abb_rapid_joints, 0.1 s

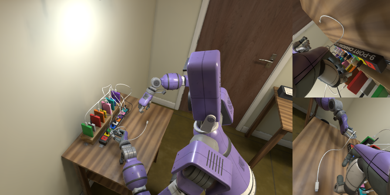R joints 82 72 -62 102 108 -59 -53, 465 -265 121, 2 2 -100, 33 94 3, 15, tips 18 26 106, 17 69 108, 7 44 74, -10 40 66. L joints 49 27 -44 107 27 -26 -98, 574 -7 118, 99 -16 -4, 16 92 35, 2, tips 18 -37 124, 25 -53 126, 9 -53 124, -10 -43 56. Torso joints 400. Base. Camera 179 590 1049, 24 -71 -66, -92 -38 8
T_ROB_R: MoveAbsJ [81.9,72.3,-61.7,102.5,107.7,-58.5,-52.6], vmax, fine, tool0;
T_ROB_R: g_MoveTo 15.4;
T_ROB_R: Set_thumb [17.6,25.8,106.4];
T_ROB_R: Set_index [17.2,68.7,107.6];
T_ROB_R: Set_middle [6.6,43.7,73.7];
T_ROB_R: Set_ring [-9.9,40.3,66.2];
T_ROB_L: MoveAbsJ [49.3,26.9,-43.9,106.8,27.4,-25.8,-98.2], vmax, fine, tool0;
T_ROB_L: g_MoveTo 1.6;
T_ROB_L: Set_thumb [17.5,-36.9,124.2];
T_ROB_L: Set_index [24.6,-53.5,125.7];
T_ROB_L: Set_middle [9.1,-53.4,124.4];
T_ROB_L: Set_ring [-10.0,-43.0,56.0];
Set_torso [400.5];
Set_base [0.0,0.0,0.0];

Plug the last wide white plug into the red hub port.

T_ROB_R: MoveAbsJ [80.9,73.3,-61.5,102.5,108.7,-57.5,-53.2], vmax, fine, tool0;
T_ROB_R: g_MoveTo 15.6;
T_ROB_R: Set_thumb [17.7,25.1,106.3];
T_ROB_R: Set_index [17.2,68.6,107.5];
T_ROB_R: Set_middle [6.6,43.7,73.8];
T_ROB_L: MoveAbsJ [47.3,20.7,-37.1,104.4,28.0,-29.2,-90.0], vmax, fine, tool0;
T_ROB_L: g_MoveTo 0.0;
T_ROB_L: Set_thumb [20.7,-72.1,106.1];
T_ROB_L: Set_index [19.6,-36.5,117.7];
T_ROB_L: Set_middle [4.7,-38.1,115.1];
T_ROB_L: Set_ring [-10.0,-43.1,56.0];
